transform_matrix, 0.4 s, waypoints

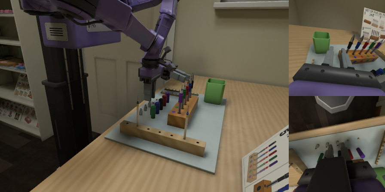R 384 -59 56, 0 -1 -100, 4 100 -1, 27. L 491 86 110, 93 -30 -21, -31 -95 0, 24. Base. Camera 630 -701 333, -36 86 -37, 92 39 2
right matrix: -0.999 0.036 -0.001 0.384 0.036 0.999 -0.008 -0.059 0.001 -0.008 -1.000 0.056; gripper: 0.027
left matrix: 0.197 -0.306 0.931 0.491 -0.063 -0.952 -0.300 0.086 0.978 0.000 -0.207 0.110; gripper: 0.024
base: 0.000 0.000 0.000

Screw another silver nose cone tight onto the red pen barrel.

right matrix: -0.999 0.043 0.002 0.384 0.043 0.999 -0.001 -0.056 -0.002 -0.001 -1.000 0.024
